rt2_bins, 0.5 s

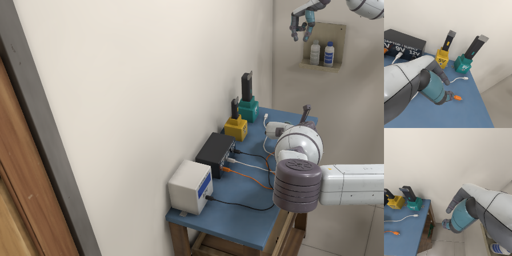R 620 -558 295, 1 42 -91, 92 -37 -16, 10, tips 22 37 153, 23 79 155, 9 55 92. L 643 -186 77, -5 -79 -61, -99 -2 11, 10, tips 21 -37 153, 23 -80 155, 9 -54 93. Base. Camera 461 1275 1233, 29 -74 -61, -95 -29 -10

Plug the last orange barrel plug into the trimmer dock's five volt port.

0 128 128 128 128 128 128 234 128 128 128 128 128 128 128 128 128 113 105 107 131 121 99 233 128 128 128 128 128 128 128 128 128 128 128 128
